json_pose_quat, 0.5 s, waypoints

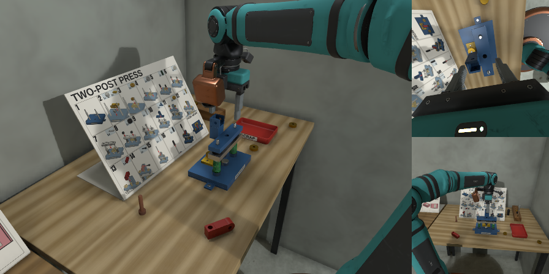R 366 -325 189, 0 0 -100, -96 28 0, 66. Camera 245 383 530, 20 -84 -51, -97 -24 1
{"arm": {"position": [0.366, -0.325, 0.189], "rotation": [0.002, -0.598, 0.801, 0.001], "gripper": 0.066}}

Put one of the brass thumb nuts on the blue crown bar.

{"arm": {"position": [0.260, -0.494, 0.165], "rotation": [0.002, -0.355, 0.935, 0.000], "gripper": 0.046}}
